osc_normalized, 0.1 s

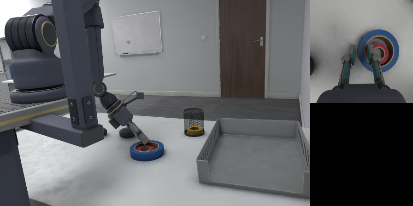R 432 -1 36, 38 -45 -81, -58 -80 17, 27. Camera -168 -562 349, 75 62 -23, 62 -78 -8

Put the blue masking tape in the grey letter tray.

[0.000, 0.000, 0.000, 0.000, 0.000, 0.000, 1.00]
